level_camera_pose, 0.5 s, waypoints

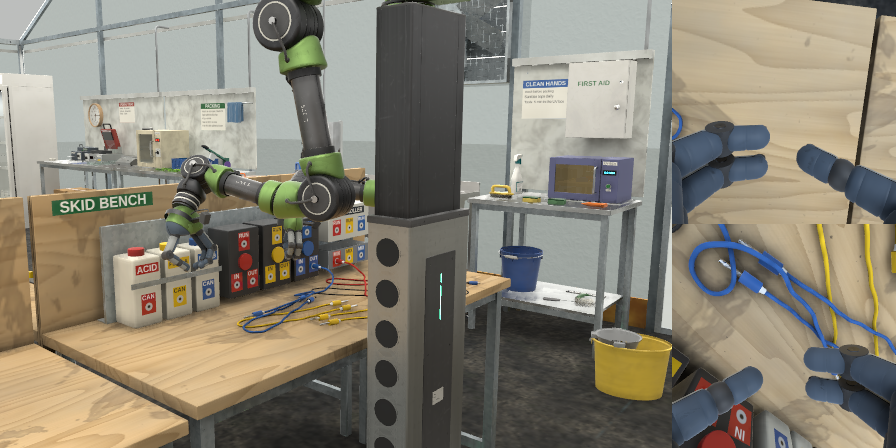R -140 409 1872, -9 98 -16, 31 -13 -94, 28, tips 0 -23 130, 12 22 131, -12 22 131. L -330 341 1436, 19 97 -17, -65 -1 -76, 18, tips 0 17 127, 12 -18 129, -12 -18 129. Base. Camera 546, 0 16 99, 100 0 0
R465602718491598484531487406028t500500500i500500500m500500500 L417585609519597483435499424018t500500500i500500500m500500500 B500500500

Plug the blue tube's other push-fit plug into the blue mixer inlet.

R449612693492599485559493420028 L423586614520597483434500425027t500505503i500496502m500496502
